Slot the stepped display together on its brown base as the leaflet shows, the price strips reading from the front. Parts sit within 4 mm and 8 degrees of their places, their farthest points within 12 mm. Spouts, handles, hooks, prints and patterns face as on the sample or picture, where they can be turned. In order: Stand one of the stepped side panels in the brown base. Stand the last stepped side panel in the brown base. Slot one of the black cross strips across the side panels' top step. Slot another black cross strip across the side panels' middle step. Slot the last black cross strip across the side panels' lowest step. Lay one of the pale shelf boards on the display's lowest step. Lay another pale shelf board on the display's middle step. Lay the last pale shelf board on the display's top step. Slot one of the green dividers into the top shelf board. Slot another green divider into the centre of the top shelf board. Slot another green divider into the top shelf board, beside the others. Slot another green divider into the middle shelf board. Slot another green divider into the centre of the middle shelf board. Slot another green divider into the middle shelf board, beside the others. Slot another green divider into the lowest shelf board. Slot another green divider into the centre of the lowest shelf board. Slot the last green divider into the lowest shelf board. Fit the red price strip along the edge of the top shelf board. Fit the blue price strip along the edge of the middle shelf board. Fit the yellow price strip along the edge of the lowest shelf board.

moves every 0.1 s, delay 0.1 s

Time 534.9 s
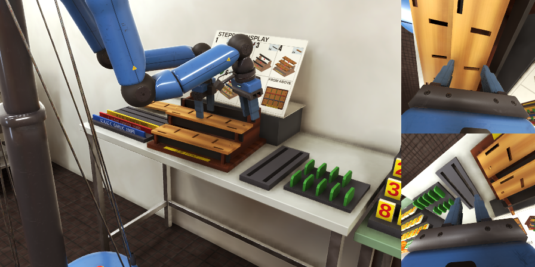C523 R542608544521597512450500587030e458575510 L504626601506600507557491581051e421570595

L476499520497500503500
L476498520496500502500
L476499519497500503500
L478502517498500503500
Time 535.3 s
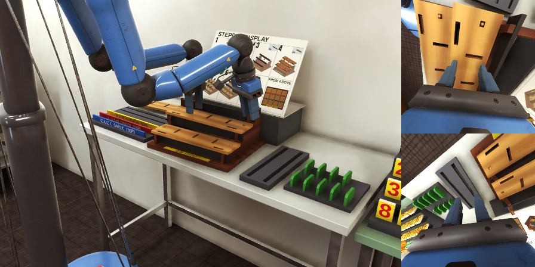C523 R542608544521597512450500587030e458575510 L495625608503600503558496582050e415572598

L483505514498500502500
L490509508
L496513503
L499513500
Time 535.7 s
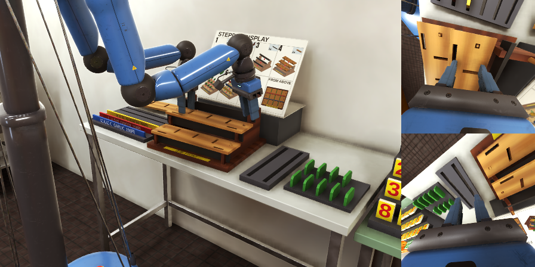C523 R542608544521597512450500587030e458575510 L488628613500600500558500582050e410574599

L500511500
L500509500
hold
L500509500500500500500
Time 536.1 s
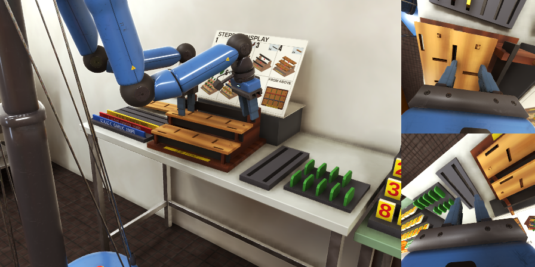C523 R541608544521597512450500587030e458575510 L488630613500600500558500582050e410573599

hold
L500507500
L500500500
L500490500
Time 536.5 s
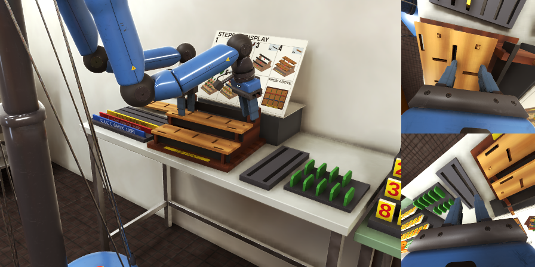C523 R542608544521597512450500587030e458575510 L488630613500600500558500582050e410574599

L501475500
L499467500
L491473505
L482484512
